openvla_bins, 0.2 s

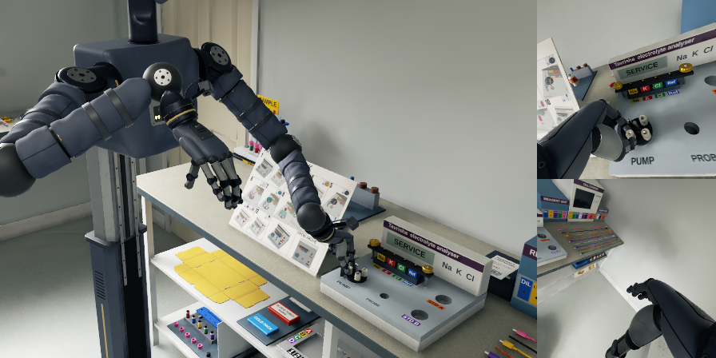R -106 23 1063, -3 92 39, 82 24 -52, 96, tips 15 -12 123, 21 106 124, 4 106 125, -13 107 122, -28 104 102. L 218 241 1536, 23 94 26, -51 34 -79, 2, tips 17 -36 124, 16 -61 126, 7 -45 62, -10 -43 56, -22 -42 51. Base. Camera 894, 3 -92 -39

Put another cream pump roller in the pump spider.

128 128 128 128 128 128 255 128 128 128 128 128 128 128 128 128 128 128 128 128 128 128 128 129 128 128 128 128 1 128 128 128 128 129 128 128 128 128 128 128 128 128 128 128 128 128 128
